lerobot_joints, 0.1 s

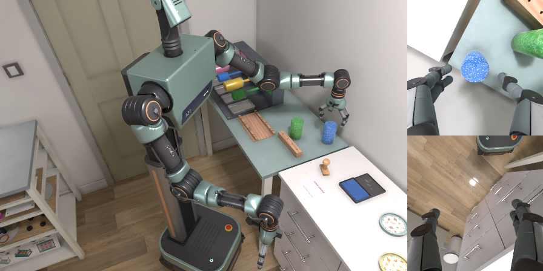R joints 17 1 86 1 -103 -90, 508 -246 931, 0 0 -100, 0 100 0, 126, tips 0 -75 146, 12 74 147, -12 74 147. L joints 38 28 53 22 -95 -28, 572 489 981, 0 0 -100, -98 21 0, 83, tips 0 51 145, 12 -50 146, -12 -49 146. Torso joints 873. Base. Camera 659 -782 1976, -42 62 -66, 87 48 -10
{"right_j1.pos": 16.8, "right_j2.pos": 1.4, "right_j3.pos": 86.3, "right_j4.pos": 1.4, "right_j5.pos": -103.0, "right_j6.pos": -90.1, "right_grip.pos": 100, "right_thumb_x.pos": 0.0, "right_thumb_y.pos": -74.9, "right_thumb_z.pos": 145.6, "right_index_x.pos": 11.5, "right_index_y.pos": 73.7, "right_index_z.pos": 146.7, "right_middle_x.pos": -11.5, "right_middle_y.pos": 73.7, "right_middle_z.pos": 146.7, "left_j1.pos": 38.2, "left_j2.pos": 28.0, "left_j3.pos": 53.3, "left_j4.pos": 21.8, "left_j5.pos": -94.8, "left_j6.pos": -28.2, "left_grip.pos": 66, "left_thumb_x.pos": 0.0, "left_thumb_y.pos": 50.9, "left_thumb_z.pos": 145.3, "left_index_x.pos": 11.5, "left_index_y.pos": -49.6, "left_index_z.pos": 146.4, "left_middle_x.pos": -11.5, "left_middle_y.pos": -49.3, "left_middle_z.pos": 146.4, "t1.pos": 873.2, "forward.pos": 0.0, "left.pos": 0.0, "turn_left.pos": 0.0}

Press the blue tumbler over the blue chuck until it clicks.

{"right_j1.pos": 16.8, "right_j2.pos": 1.4, "right_j3.pos": 86.3, "right_j4.pos": 1.4, "right_j5.pos": -103.0, "right_j6.pos": -90.1, "right_grip.pos": 100, "right_thumb_x.pos": 0.0, "right_thumb_y.pos": -74.9, "right_thumb_z.pos": 145.6, "right_index_x.pos": 11.5, "right_index_y.pos": 73.6, "right_index_z.pos": 146.8, "right_middle_x.pos": -11.5, "right_middle_y.pos": 73.6, "right_middle_z.pos": 146.8, "left_j1.pos": 38.1, "left_j2.pos": 28.1, "left_j3.pos": 53.6, "left_j4.pos": 21.9, "left_j5.pos": -94.9, "left_j6.pos": -28.2, "left_grip.pos": 66, "left_thumb_x.pos": 0.0, "left_thumb_y.pos": 51.5, "left_thumb_z.pos": 145.6, "left_index_x.pos": 11.5, "left_index_y.pos": -49.9, "left_index_z.pos": 146.3, "left_middle_x.pos": -11.5, "left_middle_y.pos": -49.6, "left_middle_z.pos": 146.3, "t1.pos": 873.2, "forward.pos": 0.0, "left.pos": 0.0, "turn_left.pos": 0.0}
